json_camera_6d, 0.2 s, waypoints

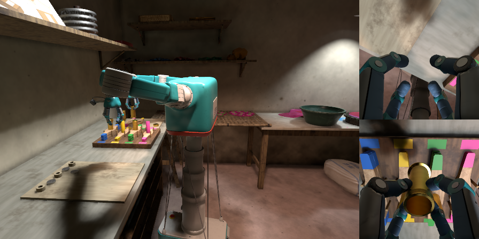R -346 -85 1518, 1 97 24, 65 18 -74, 28, tips 0 -21 122, 21 0 122, 0 20 121, -20 0 121. L -329 10 1033, 2 97 25, -95 -6 30, 42, tips 0 28 123, 27 0 123, 0 -27 123, -27 0 123. Base. Camera 499, -1 -97 -25
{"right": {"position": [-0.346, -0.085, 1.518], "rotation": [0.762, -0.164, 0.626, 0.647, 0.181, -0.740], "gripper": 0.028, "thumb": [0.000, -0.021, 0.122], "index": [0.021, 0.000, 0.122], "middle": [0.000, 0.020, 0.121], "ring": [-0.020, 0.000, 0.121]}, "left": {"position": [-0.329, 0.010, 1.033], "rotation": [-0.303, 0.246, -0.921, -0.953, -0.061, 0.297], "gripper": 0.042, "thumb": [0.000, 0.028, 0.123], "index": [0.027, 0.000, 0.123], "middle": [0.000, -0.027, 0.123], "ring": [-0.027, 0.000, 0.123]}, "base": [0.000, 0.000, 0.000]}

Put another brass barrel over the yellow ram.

{"right": {"position": [-0.368, -0.084, 1.471], "rotation": [0.762, -0.161, 0.628, 0.648, 0.182, -0.740], "gripper": 0.013, "thumb": [0.000, -0.003, 0.112], "index": [-0.006, 0.000, 0.106], "middle": [0.000, -0.006, 0.105], "ring": [0.005, 0.000, 0.105]}, "left": {"position": [-0.329, 0.010, 1.033], "rotation": [-0.303, 0.247, -0.921, -0.953, -0.061, 0.297], "gripper": 0.042, "thumb": [0.000, 0.028, 0.123], "index": [0.027, 0.000, 0.123], "middle": [0.000, -0.027, 0.123], "ring": [-0.027, 0.000, 0.123]}, "base": [0.000, 0.000, 0.000]}
